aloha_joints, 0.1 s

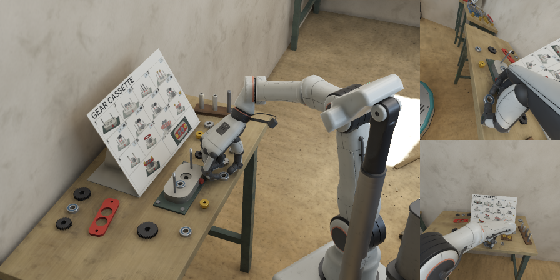R joints 2 9 108 17 85 -129, 503 126 5, -8 3 -100, 5 100 3, 14, tips 24 40 154, 25 90 156, 9 62 101, -14 57 90, -30 56 82. Torso joints 325. Base. Camera -624 947 1246, 65 -44 -62, -57 -82 -1
[0.035, 0.165, 1.893, 0.290, 1.481, -2.252, 0.10, 0.024, 0.040, 0.154, 0.025, 0.090, 0.156, 0.009, 0.062, 0.101, -0.014, 0.057, 0.090, -0.030, 0.056, 0.082, 0.325, 0.000, 0.000, 0.000]

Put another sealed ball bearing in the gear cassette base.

[0.036, 0.164, 1.891, 0.288, 1.484, -2.252, 0.00, 0.025, 0.045, 0.153, 0.026, 0.085, 0.155, 0.009, 0.062, 0.096, -0.014, 0.057, 0.086, -0.029, 0.057, 0.078, 0.325, 0.000, 0.000, 0.000]
